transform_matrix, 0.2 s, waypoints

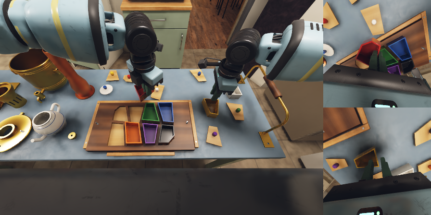R 517 -214 801, 0 0 -100, 99 -11 0, 22. L 503 52 842, 1 1 -100, -68 -73 -2, 2. Base. Head 0 58. Camera 210 0 1205, 52 0 -85, 0 -100 0
right matrix: 0.108 0.994 -0.001 0.517 0.994 -0.108 0.002 -0.214 0.002 -0.001 -1.000 0.801; gripper: 0.022
left matrix: 0.732 -0.681 0.013 0.503 -0.681 -0.732 0.009 0.052 0.003 -0.015 -1.000 0.842; gripper: 0.002
base: 0.000 0.000 0.000
head: -0.001 1.020

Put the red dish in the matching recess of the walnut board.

left matrix: 0.999 -0.052 0.007 0.479 -0.052 -0.999 0.013 0.103 0.007 -0.014 -1.000 0.842; gripper: 0.000
head: -0.014 1.014
